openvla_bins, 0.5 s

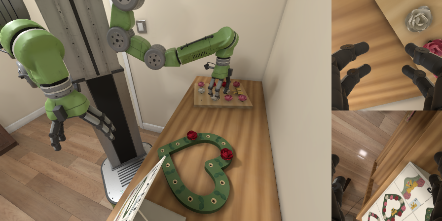R -234 78 445, 9 81 59, 98 -18 10, 126, tips 18 -74 147, 18 74 147, -18 74 147, -18 -74 147. L 268 -89 771, 8 81 58, 71 -46 54, 49, tips 19 32 146, 18 -32 147, -18 -32 147, -18 32 147. Base. Camera 512, -8 -81 -58

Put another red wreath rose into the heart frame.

128 128 128 128 128 128 255 128 128 128 128 128 128 128 128 128 128 128 128 143 71 206 126 129 130 99 128 128 128 128 128 128 128 128 128 128 128 128 128 128 128
